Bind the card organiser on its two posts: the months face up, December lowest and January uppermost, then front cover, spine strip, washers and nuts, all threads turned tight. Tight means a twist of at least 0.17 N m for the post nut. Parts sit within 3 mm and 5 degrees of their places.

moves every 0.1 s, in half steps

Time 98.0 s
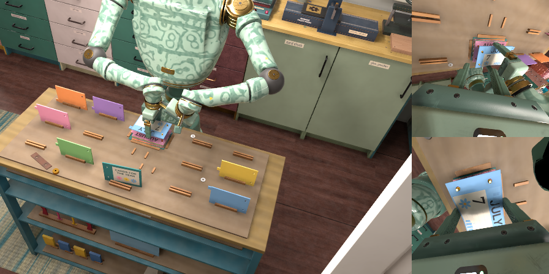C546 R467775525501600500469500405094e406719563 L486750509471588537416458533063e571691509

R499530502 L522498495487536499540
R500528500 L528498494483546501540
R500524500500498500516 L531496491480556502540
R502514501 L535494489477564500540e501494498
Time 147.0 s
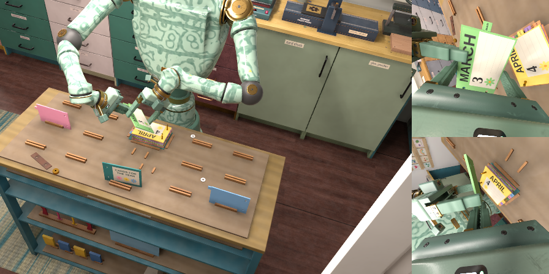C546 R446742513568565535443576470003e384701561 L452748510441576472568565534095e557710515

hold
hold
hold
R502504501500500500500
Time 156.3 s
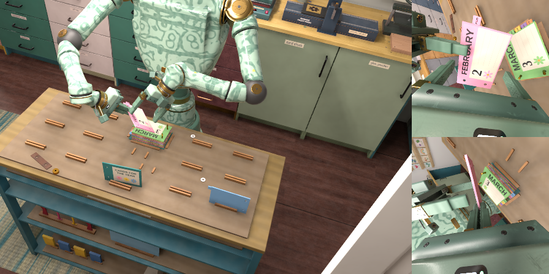C546 R447742513568564535443577470003e384701561 L457745511442577472569564534110e560710515

L478518501502502501500
L484516499502502501500
L491510499
hold
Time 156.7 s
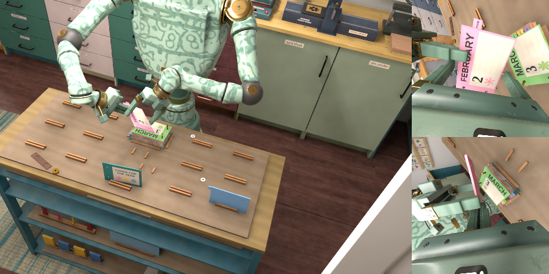C546 R446742513568564535443577470003e384701561 L453748511442577474569564534110e557711516

L500502500
L500502500499500502484
hold
L502502501500500500500
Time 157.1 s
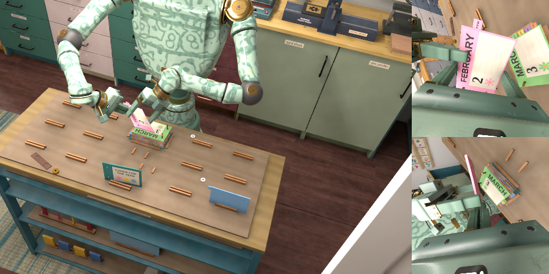C546 R446742513568564535443577470003e384701561 L453748511441576473568565534095e558711516

hold
hold
hold
hold
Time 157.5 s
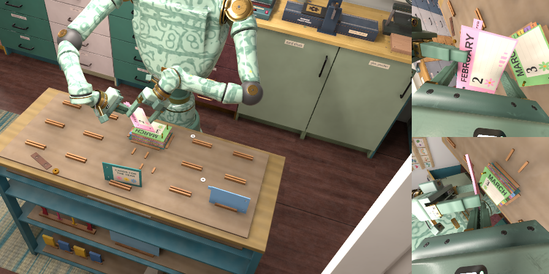C546 R447742513568564535443577470003e384701561 L453748511441576473568565534095e558711516

hold
R499502502500500500521
hold
hold
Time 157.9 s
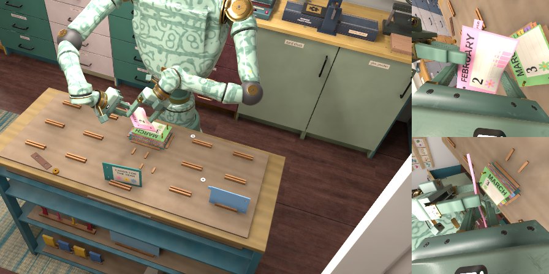C546 R446742514568564535443577470024e384701562 L453748511441576473568565534094e558711516

hold
hold
hold
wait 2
R490492496
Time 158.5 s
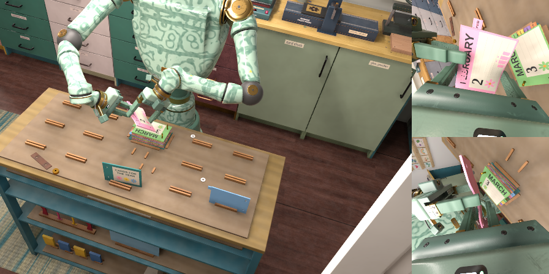C546 R446742513568564535443577470024e384701562 L453748511441576473568565534094e558711516

R478482491
R465474488496498502500
R459474491494494506500
R459488505486484510500 L502508504505494496500
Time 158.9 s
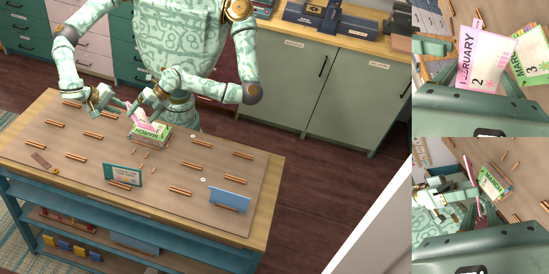C546 R438736511565567535442574465024e382697561 L453748511442577473568564535094e558711516

R458506521478476520540 L505514510510486492500
R456516534469466528540 L507524519517476485500
R450520542464460532540 L510532525524466477500
R445524546460456534540 L514540530530458471500
